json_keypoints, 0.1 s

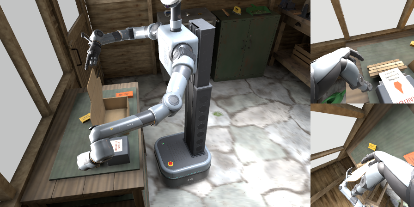R 570 -36 344, 6 99 13, 41 10 -91, 60, tips 17 -6 124, 28 98 125, 6 44 75, -13 40 67. L 626 504 116, -14 -47 -87, -99 8 11, 54, tips 17 1 123, 28 -94 125, 6 -44 75, -13 -40 67. Base. Camera 453 1160 893, -16 -77 -62, -96 26 -7
{"right": {"points": [562.8, -154.9, 328.6, 553.4, -40.0, 380.6, 585.8, -32.2, 307.9], "thumb": [17.1, -5.8, 123.9], "index": [28.2, 97.8, 125.0], "middle": [5.6, 43.6, 75.0], "ring": [-13.1, 40.3, 66.6]}, "left": {"points": [642.2, 560.5, 220.2, 589.4, 506.9, 119.7, 662.5, 501.0, 111.6], "thumb": [17.0, 1.3, 123.4], "index": [27.9, -94.0, 125.4], "middle": [5.6, -44.0, 75.1], "ring": [-13.1, -40.3, 66.8]}, "base": [0.0, 0.0, 0.000]}

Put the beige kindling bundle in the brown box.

{"right": {"points": [543.6, -159.3, 302.8, 561.0, -59.9, 379.0, 581.7, -38.7, 304.7], "thumb": [17.0, -6.1, 123.8], "index": [28.0, 98.4, 125.0], "middle": [5.6, 44.1, 75.3], "ring": [-13.0, 40.3, 66.5]}, "left": {"points": [663.8, 543.8, 199.1, 611.0, 496.4, 95.4, 684.4, 491.6, 86.7], "thumb": [17.1, 1.6, 123.4], "index": [27.7, -94.2, 125.3], "middle": [5.6, -44.1, 75.2], "ring": [-13.1, -40.3, 67.1]}}
